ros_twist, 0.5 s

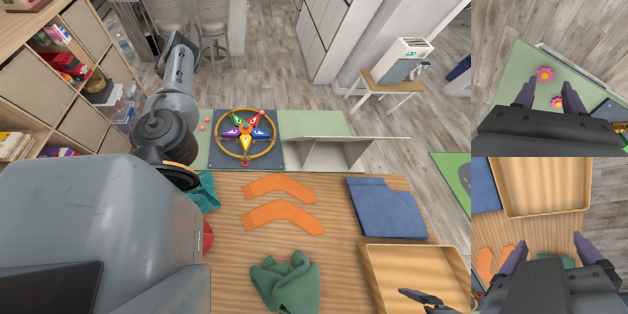R 628 -158 221, 14 2 -99, -2 -100 -2, 94. L -93 805 49, 0 0 -100, 96 26 0, 50. Base. Head 86 63. Camera 164 63 781, 3 45 -89, 100 -7 0

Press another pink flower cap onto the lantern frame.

right_twist: {linear: {x: 0.000, y: 0.000, z: 0.000}, angular: {x: 0.00, y: 0.00, z: 0.00}}
right_gripper: {position: 0.094}
left_twist: {linear: {x: -0.024, y: 0.004, z: -0.010}, angular: {x: 0.00, y: 0.00, z: 0.04}}
left_gripper: {position: 0.050}
cmd_vel: {linear: {x: 0.000, y: 0.000}, angular: {z: 0.000}}
head: {pan: 0.00, tilt: 0.00}
